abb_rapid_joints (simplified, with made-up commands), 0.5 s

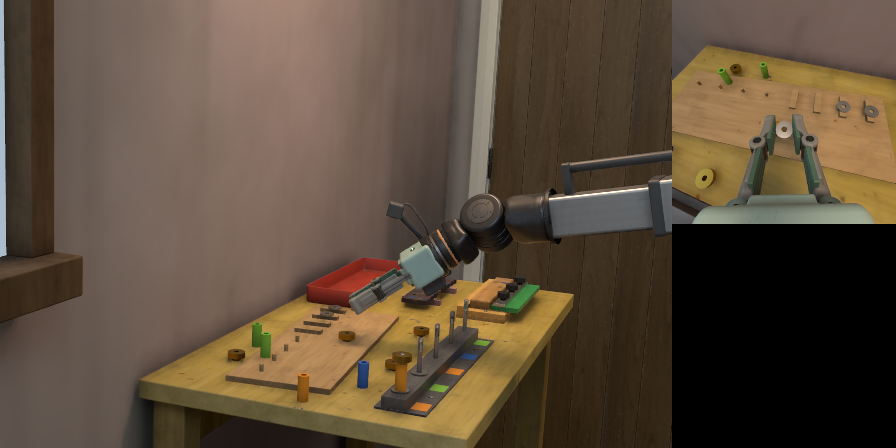R joints 4 78 127 127 38 -31 132, 921 15 846, 77 27 -58, 33 -94 0, 21. Torso joints 637. Camera 415 1450 1220, 35 -92 -17, -93 -37 4
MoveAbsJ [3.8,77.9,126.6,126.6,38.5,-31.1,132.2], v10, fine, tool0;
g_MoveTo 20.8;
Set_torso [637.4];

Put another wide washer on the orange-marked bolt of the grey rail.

MoveAbsJ [-0.5,78.1,65.8,65.9,35.1,-29.6,136.7], v500, fine, tool0;
g_MoveTo 11.2;
